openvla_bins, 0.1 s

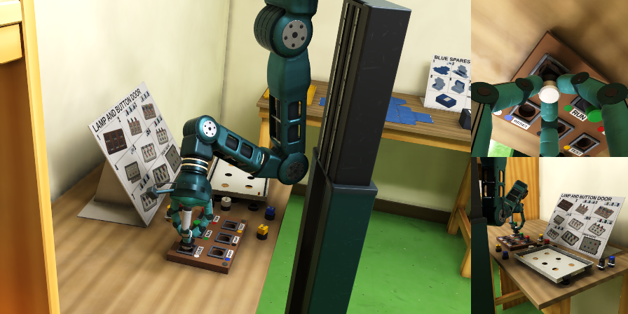R -111 178 1100, -11 90 42, 10 -41 91, 15, tips 0 -16 152, 15 8 152, -13 8 152. Base. Camera 696, 9 -90 -42

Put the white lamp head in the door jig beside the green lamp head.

127 130 130 128 128 128 1 128 128 128 128 128 128 128 128 128 128 128 128
